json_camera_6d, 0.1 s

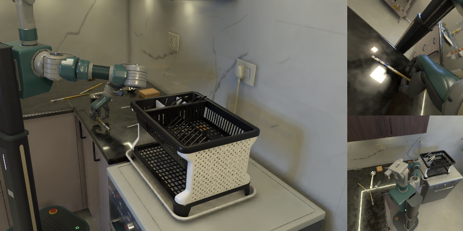R -390 27 1742, -4 91 41, -82 21 -53, 9, tips 18 30 107, 18 64 108, 7 43 74, -10 40 66, -21 39 60. Base. Camera 761, 4 -91 -41
{"arm": {"position": [-0.390, 0.027, 1.742], "rotation": [0.569, 0.360, -0.739, -0.821, 0.206, -0.532], "gripper": 0.009, "thumb": [0.018, 0.030, 0.107], "index": [0.018, 0.064, 0.108], "middle": [0.007, 0.043, 0.074], "ring": [-0.010, 0.040, 0.066], "little": [-0.021, 0.039, 0.060]}, "base": [0.000, 0.000, 0.000]}

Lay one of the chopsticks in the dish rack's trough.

{"arm": {"position": [-0.391, 0.031, 1.745], "rotation": [0.569, 0.361, -0.739, -0.821, 0.206, -0.532], "gripper": 0.009, "thumb": [0.018, 0.030, 0.107], "index": [0.018, 0.065, 0.108], "middle": [0.007, 0.043, 0.074], "ring": [-0.010, 0.040, 0.066], "little": [-0.021, 0.039, 0.060]}, "base": [0.000, 0.000, 0.000]}
